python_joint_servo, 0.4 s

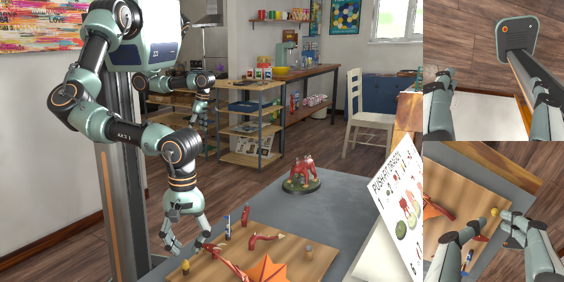R joints 0 48 79 48 -82 161, 402 -547 877, -1 0 -100, -98 -18 1, 23, tips 0 -21 145, 12 20 147, -12 20 147. L joints -44 10 141 10 -110 90, 134 251 919, -23 -1 -97, -15 -99 5, 126, tips 0 75 145, 12 -74 147, -12 -74 147. Torso joints 839. Base. Camera 670 -1156 1323, -30 91 -29, 95 30 -3
right.servo_j([-0.005, 0.841, 1.374, 0.845, -1.439, 2.814])
right.gripper.move(0.023)
right.move_thumb(0.000, -0.021, 0.145)
right.move_index(0.012, 0.020, 0.147)
right.move_middle(-0.012, 0.020, 0.147)
left.servo_j([-0.765, 0.180, 2.460, 0.179, -1.912, 1.568])
left.gripper.move(0.126)
left.move_thumb(0.000, 0.075, 0.145)
left.move_index(0.012, -0.074, 0.147)
left.move_middle(-0.012, -0.074, 0.147)
torso.move(0.839)
base.move(0.000, 0.000, 0.000)

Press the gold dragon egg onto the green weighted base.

right.servo_j([-0.003, 0.817, 1.342, 0.830, -1.409, 2.793])
right.gripper.move(0.024)
right.move_thumb(0.000, -0.022, 0.146)
right.move_index(0.012, 0.020, 0.146)
right.move_middle(-0.012, 0.020, 0.146)
